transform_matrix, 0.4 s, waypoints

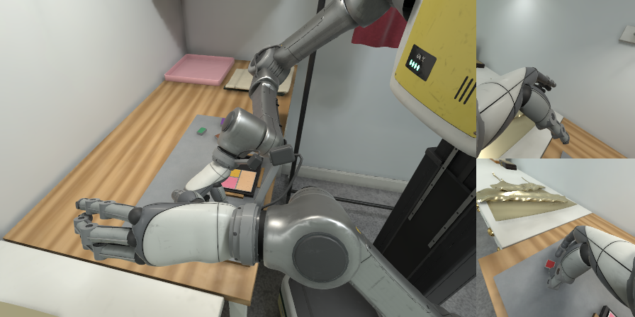R 523 3 37, -7 34 -94, 98 17 0, 15, tips 16 28 122, 18 73 124, 7 47 80, -11 43 71. L 603 121 278, 58 -72 -39, -81 -48 -34, 104, tips 9 10 133, 25 -112 135, 7 -113 135, -11 -113 131. Base. Camera 495 369 555, -8 -75 -66, -99 12 -1
right matrix: -0.162 0.985 -0.065 0.523 0.922 0.174 0.344 0.003 0.351 -0.004 -0.937 0.037; gripper: 0.015; thumb: 0.016 0.028 0.122; index: 0.018 0.073 0.124; middle: 0.007 0.047 0.080; ring: -0.011 0.043 0.071
left matrix: -0.057 -0.811 0.582 0.603 -0.509 -0.478 -0.716 0.121 0.859 -0.337 -0.386 0.278; gripper: 0.104; thumb: 0.009 0.010 0.133; index: 0.025 -0.112 0.135; middle: 0.007 -0.113 0.135; ring: -0.011 -0.113 0.131
base: 0.000 0.000 0.000

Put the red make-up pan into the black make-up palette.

right matrix: -0.161 0.985 -0.059 0.521 0.921 0.171 0.349 0.012 0.354 0.001 -0.935 0.025; gripper: 0.007; thumb: 0.016 0.033 0.121; index: 0.018 0.068 0.123; middle: 0.007 0.047 0.079; ring: -0.011 0.044 0.071
left matrix: -0.058 -0.811 0.582 0.604 -0.509 -0.478 -0.716 0.121 0.859 -0.338 -0.385 0.278
